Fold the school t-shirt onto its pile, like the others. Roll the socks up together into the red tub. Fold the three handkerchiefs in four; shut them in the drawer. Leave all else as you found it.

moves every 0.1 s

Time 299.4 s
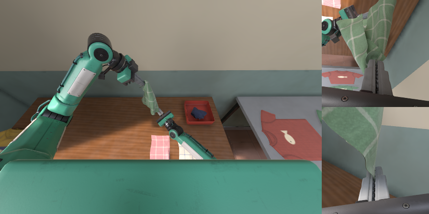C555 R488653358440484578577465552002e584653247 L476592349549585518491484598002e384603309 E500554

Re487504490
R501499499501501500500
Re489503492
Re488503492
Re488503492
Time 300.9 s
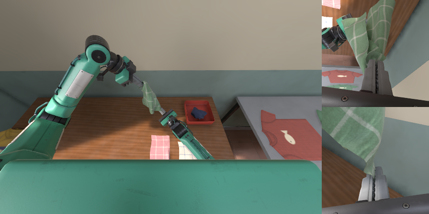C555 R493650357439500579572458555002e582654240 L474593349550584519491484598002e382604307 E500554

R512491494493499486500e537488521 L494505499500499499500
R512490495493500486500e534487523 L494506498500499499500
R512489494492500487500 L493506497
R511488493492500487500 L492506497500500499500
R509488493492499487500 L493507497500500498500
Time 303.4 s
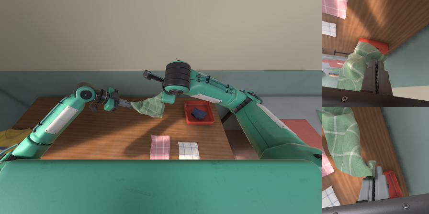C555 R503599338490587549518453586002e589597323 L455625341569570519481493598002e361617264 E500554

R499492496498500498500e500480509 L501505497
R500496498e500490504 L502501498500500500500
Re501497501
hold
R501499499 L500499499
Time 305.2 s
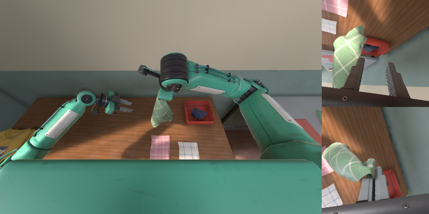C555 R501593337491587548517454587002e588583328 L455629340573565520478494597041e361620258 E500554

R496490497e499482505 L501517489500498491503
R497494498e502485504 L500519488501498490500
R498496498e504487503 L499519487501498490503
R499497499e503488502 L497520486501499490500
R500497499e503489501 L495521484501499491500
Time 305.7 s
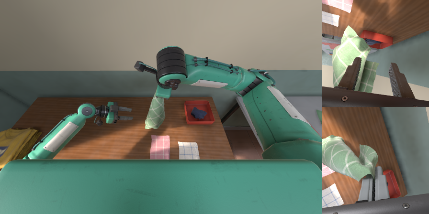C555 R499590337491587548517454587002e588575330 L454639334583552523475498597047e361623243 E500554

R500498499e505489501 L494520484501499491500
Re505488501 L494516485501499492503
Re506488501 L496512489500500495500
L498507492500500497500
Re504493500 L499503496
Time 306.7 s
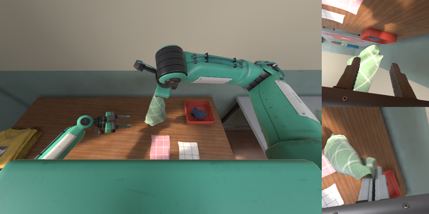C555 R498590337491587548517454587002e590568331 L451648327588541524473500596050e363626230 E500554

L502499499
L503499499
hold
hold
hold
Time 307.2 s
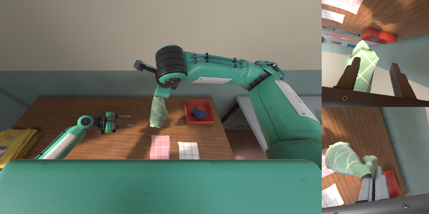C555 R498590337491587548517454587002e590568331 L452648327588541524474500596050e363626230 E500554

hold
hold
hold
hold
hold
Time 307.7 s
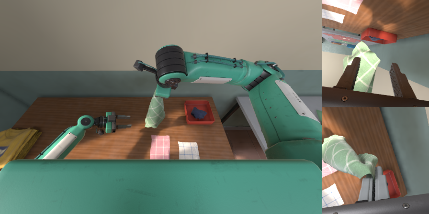C555 R498590337491587548517454587002e590568331 L452648327588541524474500596050e363626230 E500554

hold
hold
hold
hold
hold
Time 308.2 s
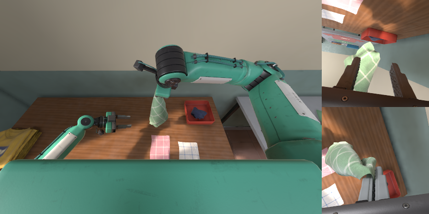C555 R498590337491587548517454587002e590568331 L452648327588541524474500596050e363626230 E500554

hold
hold
hold
hold
hold
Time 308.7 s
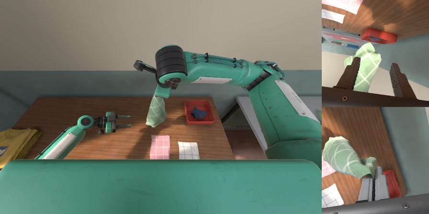C555 R498590337491587548517454587002e590568331 L452648327588541524474500596050e363626230 E500554

hold
hold
hold
hold
hold
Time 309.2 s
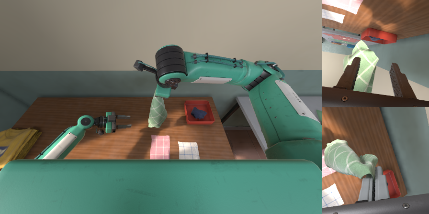C555 R498590337491587548517454587002e590568331 L452648327588541524474500596050e363626230 E500554

hold
hold
hold
hold
hold
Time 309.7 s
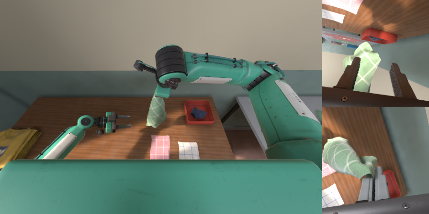C555 R498590337491587548517454587002e590568331 L452648327588541524474500596050e363626230 E500554

hold
hold
hold
hold
hold
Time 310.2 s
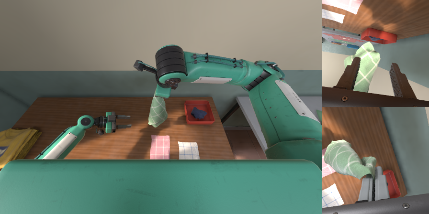C555 R498590337491587548517454587002e590568331 L452648327588541524474500596050e363626230 E500554

hold
R501499499500501501500e502497500
R501500500499504502500e504493500
R501500502498507504500e504488499 L501499499500498500500
R501500503497510505500e504484499 L502499499
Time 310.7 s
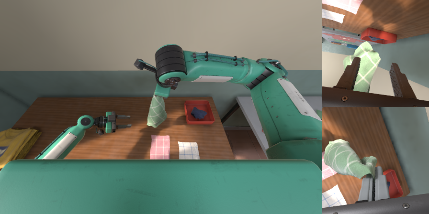C555 R498590337491588547523456587002e591565331 L452648327588541525473500596050e363626230 E500554

R501500503497513507500e505484499 L503499499500497500500e504504496
R501501504497515508500e505485499 L502499499501497499500e503505496
R500501504496516508500e504487499 L502499499501497499500e502504495
R500500504496516508500e503493500 L502498498500497500500
R500500504496516508500e501502500 L503499498500496500500e502501497
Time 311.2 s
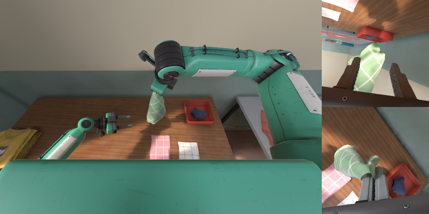C555 R498590340492589544551466579002e592557331 L453647327587540530468500595050e364626227 E500554

R500501504496516508500e502500499 L503499499500496500500e503500496
R500499504497516508500e502491500 L503498499500497499500
R500501503497516508500e502495500 L503500498500497499500
R500499503496516508500 L503499499500497500500
R500500503496516508500 L503499499501497500500
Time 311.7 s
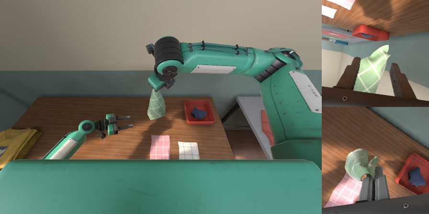C555 R497591342491591540575480562002e593557331 L454647327585539535462500592050e365627225 E500554

R500500504496516508500 L503499499501497500500
R500500504496516508500 L503499499500496500500
R499499503496516509500 L503498499500496499500
R499499503496515509500 L503499499500496499500
R499499503495515508500 L503499499501497500500
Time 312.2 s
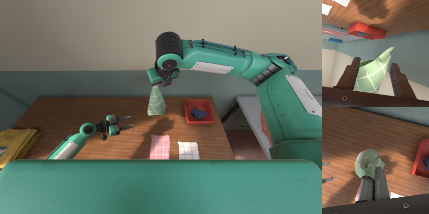C555 R497591345488592536592496539002e593561330 L455647327583538541456500590050e367628222 E500554

R499499503495516508500 L503499499501497500500
R498499503495516508500 L503499499501496500500
R498500503495515508500 L504499499500496499500
R498499503495515508500 L504499499500497499500
R499499503496516509500 L504499499501497500500
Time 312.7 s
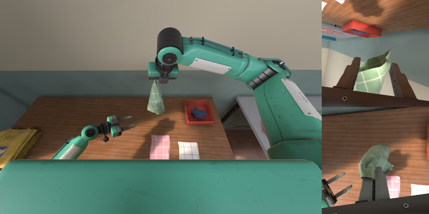C555 R495591347485594531599512511002e593566330 L456647327581537546451500587050e368629220 E500554

R499499503496516509500 L503498499501496500500
R499500502495515508500 L504499499500496500500
R499499502495515508500 L504499499500496500500
R498499503495516508500e501506499 L504499499501496500500
R499499503496516508500 L503499499501497500500
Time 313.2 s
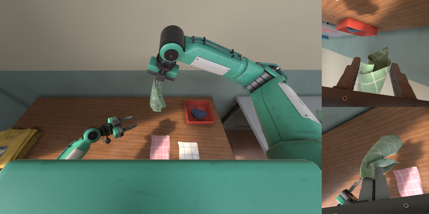C555 R494591349479594528595526482002e593570330 L458647327577537552445499583050e371631217 E500554

R500499502496515508500 L503499499500497499500
R500499502494515509500 L503499499500497499500
R500499502493515509500 L504499499500496500500
R500499501492514508500 L504499499501496500500
R500499501492514508500 L504499499500497500500
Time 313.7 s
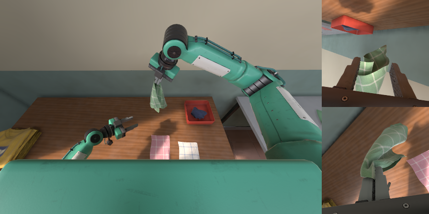C555 R493591351473593524581536454002e594575328 L459647327574536557440499580050e375633214 E500554

R500499501492514509500 L503499499500497500500
R500499501492514509500 L503499499500497500500
R500499501491513508500 L504499499501497499500
R499499501491513508500 L504499499501497500500
R499499501492514509500 L503499499500497500500
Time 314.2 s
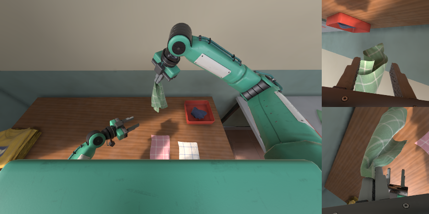C555 R493591352464592517561537430002e595580327 L460647327571535561435499576050e380636211 E500554

R499499501492514509500 L503499498500497500500
R500498501492514508500 L503499498500497500500
R499498501492514508500 L504499499500497500500
R499498501492514508500e500514495 L504499499500497499500
R499499501492514509500 L504499499500497499500
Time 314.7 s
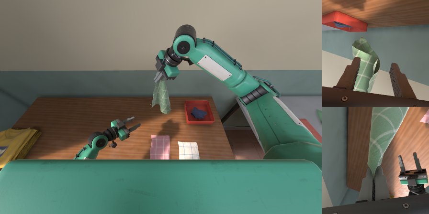C555 R492591353454588515535533413002e596586325 L462647327568535564431500573050e385639208 E500554

R499499501492514509500 L503499499500497500500
R500499501492513508500 L503499499500497500500
R500498500492512507500 L503499499501497500500
R500498500493511507500 L503500499501498500500
R499498500496508505500 L502500499500498500500
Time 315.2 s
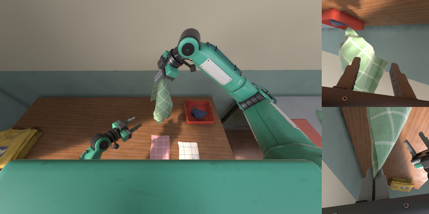C555 R491591354445583514510523403002e597593322 L463647327565534568428500569050e391641205 E500554

R500499500497505503500 L501499499
R500499499
hold
hold
hold
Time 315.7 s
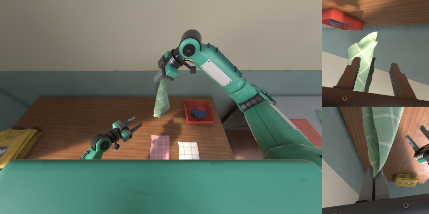C555 R491591354444582514505521402002e597594321 L464647327564535568427500568050e393641205 E500554

hold
hold
hold
hold
hold
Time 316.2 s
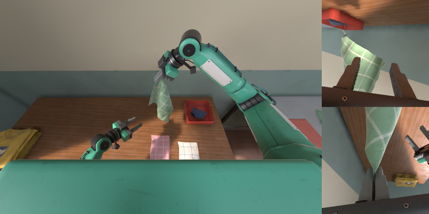C555 R491591354444582514505521402002e597594321 L464647327564535568427500568050e393641205 E500554

hold
hold
hold
hold
hold
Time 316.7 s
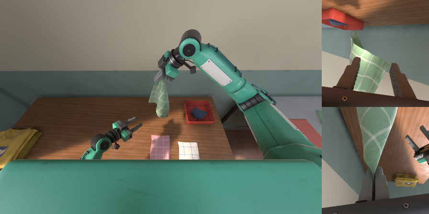C555 R491590354444582514505521402002e597594321 L464647327564535568427500568050e393641205 E500554

hold
hold
hold
hold
hold
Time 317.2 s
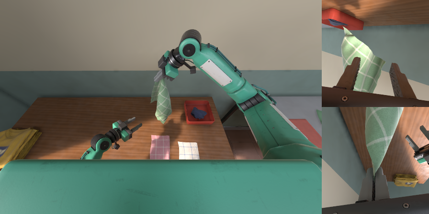C555 R491590354444582514505521402002e597594321 L464647327564535568427500568050e393641205 E500554

hold
hold
hold
hold
hold
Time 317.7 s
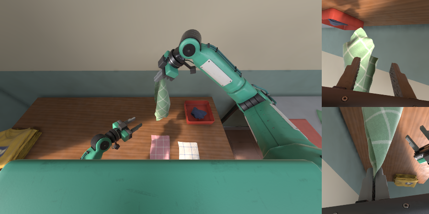C555 R491591354444582514505521402002e597594321 L464647327564535568427500568050e393641205 E500554

hold
hold
hold
hold
hold
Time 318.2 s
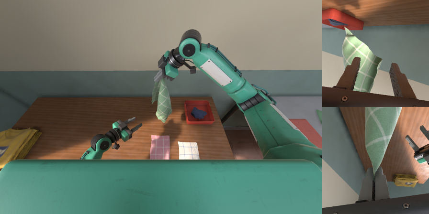C555 R491591354444582514505521402002e597594321 L464647327564535568427500568050e393641205 E500554

hold
hold
hold
hold
hold
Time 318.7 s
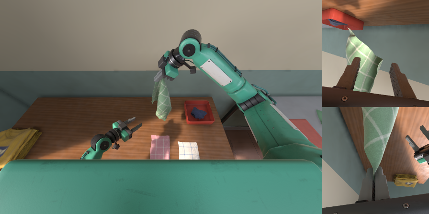C555 R491591354444582514505521402002e597594321 L464647327564535568427500568050e393641205 E500554

hold
hold
hold
hold
hold
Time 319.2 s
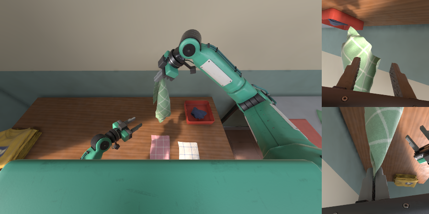C555 R491591354444582514505521402002e597594321 L464647327564535568427500568050e393641205 E500554

hold
hold
hold
hold
hold
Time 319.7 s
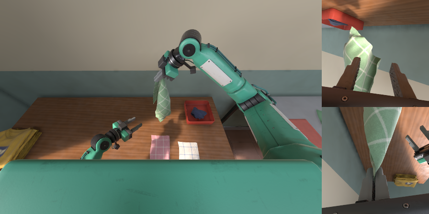C555 R491591354444582514505521402002e597594321 L464647327564535568427500568050e393641205 E500554

hold
hold
hold
hold
hold
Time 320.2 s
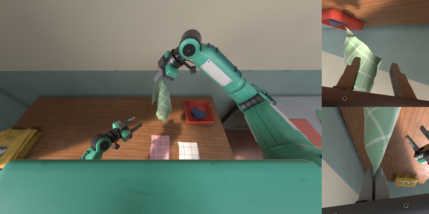C555 R491591354444582514505521402002e597594321 L464647327564535568427500568050e393641205 E500554

hold
hold
hold
hold
hold
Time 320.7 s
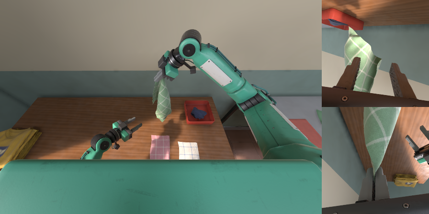C555 R491591354444582514505521402002e597594321 L464647327564535568427500568050e393641205 E500554

hold
hold
hold
hold
hold
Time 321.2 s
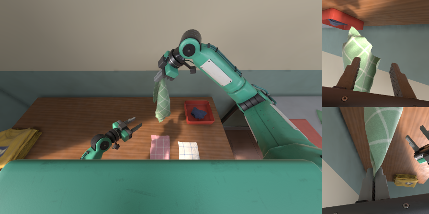C555 R491591354444582514505521402002e597594321 L464647327564535568427500568050e393641205 E500554

L502499502501499499500
L505499505503499498497
L508499511505498496500
L511498516506497495500
L515497520508496494500
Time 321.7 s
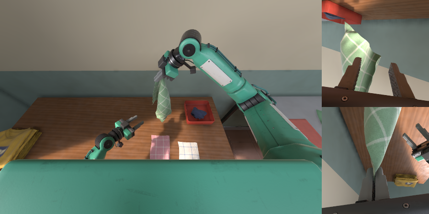C555 R491591354444582514505521402002e597594321 L467647332564527572425500566047e396644207 E500554

L517497523509496493497
L517498524510495492500
L516498525510495492500
L516497524510495493500
L516496524510496493496
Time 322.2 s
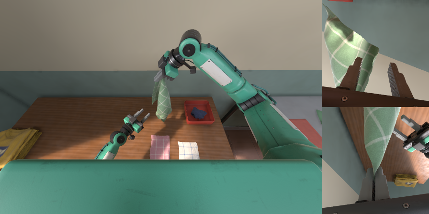C555 R491590354444582514505521402002e597594321 L475646345559506580420499560044e401649218 E500554

L515497521509496493500
L512498518507496494500
L509499512505497496500
L505499507504499497500
L502499502
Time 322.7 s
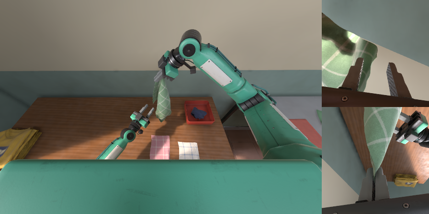C555 R491590354444582514505521402002e597594321 L481645353555490583416500555040e397649232 E500554

hold
hold
hold
L502498501
L504498504500500500497
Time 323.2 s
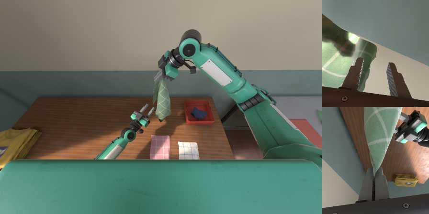C555 R491590354444582514505521402002e597594321 L481645354555490583417500555040e396649233 E500554

L507497509
L510497512500500500495
L511496513
L510497512500500500496
L507497509
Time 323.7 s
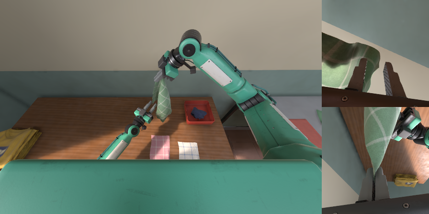C555 R491591354444582514505521402002e597594321 L486644361555490583417500555029e403651237 E500554

L504498506
hold
hold
L500499498500500500480
hold
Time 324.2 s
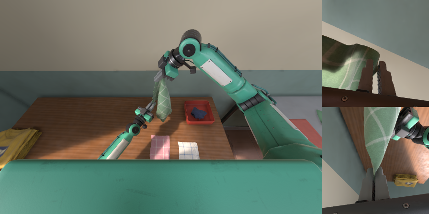C555 R491590354444582514505521402002e597594321 L487644362555490583417500555009e405652238 E500554

hold
hold
hold
hold
hold
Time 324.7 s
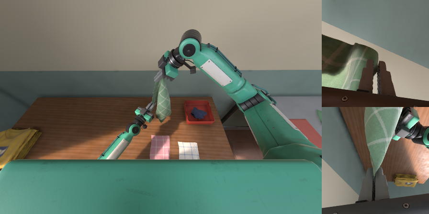C555 R491590354444582514505521402002e597594321 L487644362555490583417500555008e405652238 E500554

hold
hold
hold
hold
hold
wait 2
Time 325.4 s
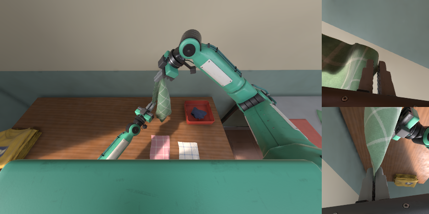C555 R491590354444582514505521402002e597594321 L487644362555490583417500555008e405652238 E500554

hold
hold
hold
hold
hold
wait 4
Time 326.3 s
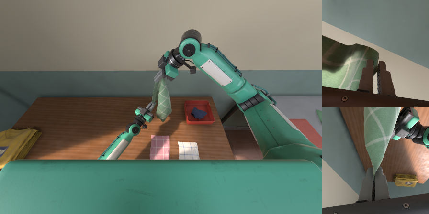C555 R491590354444582514505521402002e597594321 L487644362555490583417500555008e405652238 E500554

hold
hold
hold
hold
hold
